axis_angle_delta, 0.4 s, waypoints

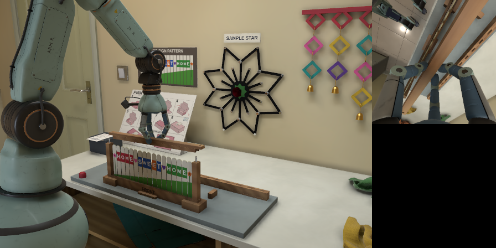R 352 -29 209, -1 -2 -100, 99 14 -2, 20, tips 0 -23 146, 13 10 144, -13 10 144. Base. Camera -364 -849 522, 71 66 -24, 68 -73 -2

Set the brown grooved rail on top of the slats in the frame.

position: -2.0 -0.2 -0.4; rotation: -0.80 0.47 0.37 1.0; gripper: 0.5; thumb: 0.0 1.4 -0.6; index: -0.9 -1.0 -0.6; middle: 0.9 -1.0 -0.6
base: 0.0 0.0 0.0
